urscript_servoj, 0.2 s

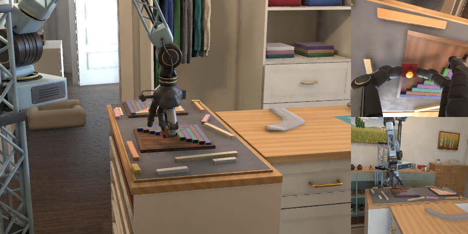R joints 76 35 21 125 -16 26 -100, 352 -420 73, 5 8 -100, 54 83 9, 32, tips 0 -29 157, 30 104 172, 0 26 160, -30 103 172. Torso joints 598. Base. Camera -917 -1480 575, 75 60 -26, 63 -78 0
servoj([1.3181, 0.6086, 0.3652, 2.1771, -0.2878, 0.4476, -1.7410])
rq_move(202)
set_thumb([0.000, -0.029, 0.157])
set_index([0.030, 0.104, 0.172])
set_middle([0.000, 0.026, 0.160])
set_ring([-0.030, 0.103, 0.172])
set_torso([0.598])
set_base([0.000, 0.000, 0.0000])

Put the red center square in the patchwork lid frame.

servoj([1.2006, 0.6104, 0.3528, 2.1678, -0.2458, 0.4328, -1.6044])
rq_move(227)
set_thumb([0.000, -0.026, 0.156])
set_index([0.030, 0.103, 0.172])
set_middle([0.000, 0.022, 0.158])
set_base([0.000, 0.000, -0.0004])
